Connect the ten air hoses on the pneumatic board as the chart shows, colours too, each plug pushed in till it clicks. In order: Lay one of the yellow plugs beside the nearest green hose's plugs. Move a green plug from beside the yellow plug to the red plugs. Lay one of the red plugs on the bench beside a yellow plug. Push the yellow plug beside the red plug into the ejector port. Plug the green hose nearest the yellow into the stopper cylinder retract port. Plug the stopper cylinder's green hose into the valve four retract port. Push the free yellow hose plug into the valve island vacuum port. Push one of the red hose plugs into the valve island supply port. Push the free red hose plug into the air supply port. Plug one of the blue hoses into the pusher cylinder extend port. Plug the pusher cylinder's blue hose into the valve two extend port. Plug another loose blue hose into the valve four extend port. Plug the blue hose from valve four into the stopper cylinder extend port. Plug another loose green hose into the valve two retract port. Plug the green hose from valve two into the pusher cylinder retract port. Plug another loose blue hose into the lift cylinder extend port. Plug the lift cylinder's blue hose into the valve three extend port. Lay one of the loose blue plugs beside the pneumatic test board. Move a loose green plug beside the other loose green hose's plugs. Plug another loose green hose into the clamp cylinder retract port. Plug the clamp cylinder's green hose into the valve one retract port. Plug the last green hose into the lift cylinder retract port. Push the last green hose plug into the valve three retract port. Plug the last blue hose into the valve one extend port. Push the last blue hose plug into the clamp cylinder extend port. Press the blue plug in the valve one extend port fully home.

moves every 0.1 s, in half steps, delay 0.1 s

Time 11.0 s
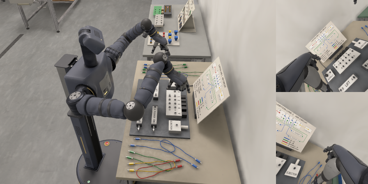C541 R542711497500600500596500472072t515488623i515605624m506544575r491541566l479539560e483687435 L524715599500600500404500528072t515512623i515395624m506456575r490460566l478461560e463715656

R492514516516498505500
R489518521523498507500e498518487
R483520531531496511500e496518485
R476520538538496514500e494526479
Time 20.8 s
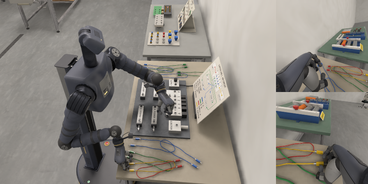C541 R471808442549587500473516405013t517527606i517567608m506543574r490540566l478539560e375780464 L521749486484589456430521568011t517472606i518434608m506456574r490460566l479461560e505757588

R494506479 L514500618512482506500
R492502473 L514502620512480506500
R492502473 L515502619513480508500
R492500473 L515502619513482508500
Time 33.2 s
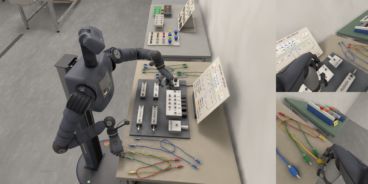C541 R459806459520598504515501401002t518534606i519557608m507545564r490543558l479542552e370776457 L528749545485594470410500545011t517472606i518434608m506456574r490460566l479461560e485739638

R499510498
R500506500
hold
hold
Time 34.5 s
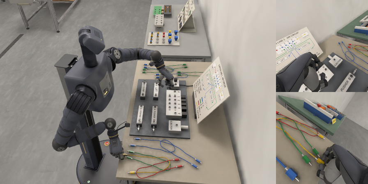C541 R458810459521598502511500401006t518531607i518560608m507545564r490543558l479542552e369776459 L528749545485594470410500545011t517472606i518434608m506456574r490460566l479461560e485739638

Rt499498499m500500506r500498506l501497503
Rm500500506l501498504
Rm500500505r500500503l500499502
R502498499t500501500i500499500m500499504r500499504l500500504
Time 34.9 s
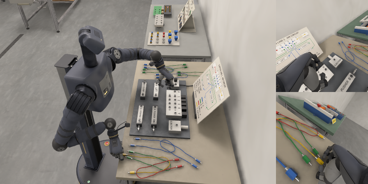C541 R458810459521598502511500401013t517528606i518566608m507544570r490541562l479539555e369776459 L528749545485594470410500545011t517472606i518434608m506456574r490460566l479461560e485739638

R503486498501498502500r500500502l500500502
R510470493501496502500l500500502
R533460480505486504500r500500501l500500501
R556456465508474507500r500499501e567524456
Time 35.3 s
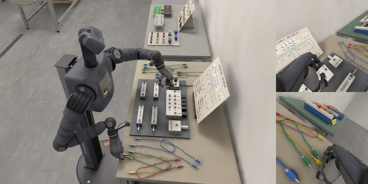C541 R459806458520598503512501401011t517528606i518566608m507543574r490541565l479539559e370777459 L528749545485594470410500545011t517472606i518434608m506456574r490460566l479461560e485739638

R576460452508462511500e590524437
R589464445510456513500e601516428
R591462441508452511500e600504424
R584454441509448508500e591490421
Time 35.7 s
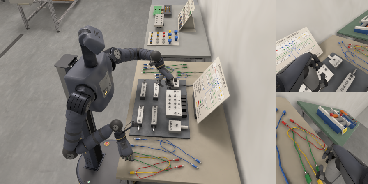C541 R472799450512599512533507406011t517529606i518566608m507543574r490540566l478539559e388782447 L528749545485594470410500544011t517472606i518434608m506456574r490460566l479461560e485739638

R568440444511446502500
R553424447512446496500
R535412453510446490500
R521404459508446487500
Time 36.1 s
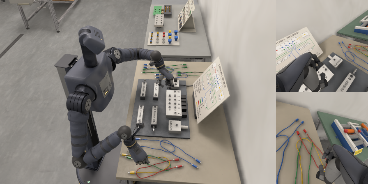C541 R489785437501597523569516430011t517529606i518566608m507543574r490540566l478539559e405778431 L528749545485594470410500545011t517472606i518434608m506456574r490460566l479461560e485739638

R512402463507446482500e510452430
R507400467507448480500e500444427
R501408472508454481500e503454445
R499420476509460483500
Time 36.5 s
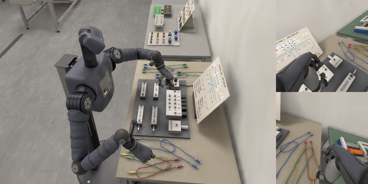C541 R493766430502596527591510459011t517529606i518566608m507543574r490540566l478539559e409767415 L528749545485594470410500545011t517472606i518434608m506456574r490460566l479461560e485739638

R499440483508470487500
R500460487506478491500
R501480494
R499494498
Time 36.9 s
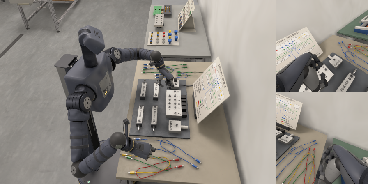C541 R493750425504594533599500487011t517529606i518566608m507543574r490540566l478539559e411762410 L528749545485594470410500545011t517472606i518434608m506456574r490460566l479461560e485739638

hold
hold
R500498500 L500498500
R500490500e503490500 L500490500e500488503
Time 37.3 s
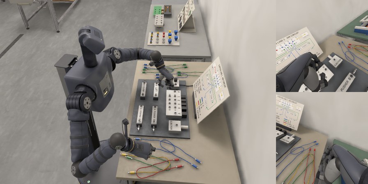C541 R493749424504594534599500488011t517529606i518566608m507543574r490540566l478539559e411762409 L528749545485594470410500545011t517472606i518434608m506456574r490460566l479461560e485739638

R500476500e501476502 L500476500e498472501
R500466500e501466502 L500464500e498464501
R500468500e498466501 L500468500e498468501
R500480500e500480500 L500480500e498480501
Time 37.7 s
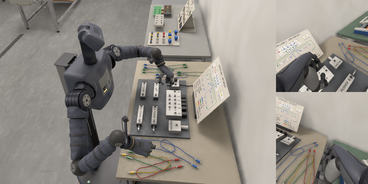C541 R493744424504594534599500488011t517529606i518566608m507543574r490540566l478539559e412757409 L528744545485594470410500545011t517472606i518434608m506456574r490460566l479461560e485734638

R500494500e500494500 L500494500
hold
hold
hold
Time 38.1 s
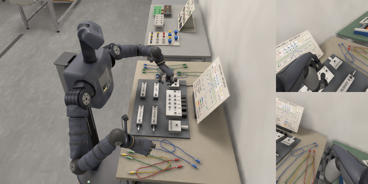C541 R493742424504594534599500488011t517529606i518566608m507543574r490540566l478539559e412755409 L528742545485594470410500545011t517472606i518434608m506456574r490460566l479461560e485731638

R498502501t500499500i500501500
R496518498497510502500
R491540494495522506500
R485566494492536509500t500499500
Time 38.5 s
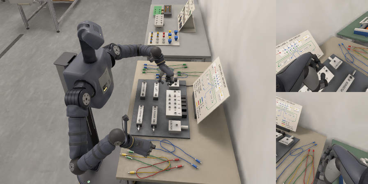C541 R492745424505595532599501483012t517528606i518566608m507543574r490540566l478539559e411755410 L528742545485594470410500545011t517472606i518434608m506456574r490460566l479461560e485731638

R482584493490546513500
R479592496489554516500
R478594497491556517500
R476590501495558516500
